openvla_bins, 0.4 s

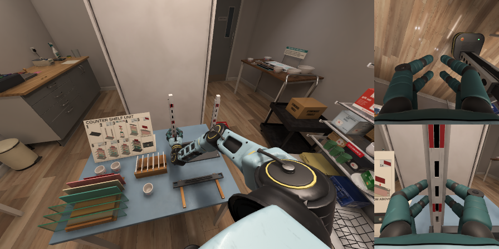R -90 49 844, -20 -63 75, 98 -13 15, 26, tips 19 -21 130, 19 22 131, -19 22 131, -19 -21 131. L -481 493 37, 0 77 64, 76 -42 49, 12, tips 19 15 131, 19 -14 131, -19 -14 131, -19 14 131. Base. Head -40 40. Camera 1511, 0 -77 -64

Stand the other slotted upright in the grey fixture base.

128 143 140 128 128 128 25 128 128 128 128 128 128 128 128 128 128 128 128 128 128 128 128 128 128 29 128 128 128 128 128 128 128 128 128 128 128 128 128 128 128 128 128
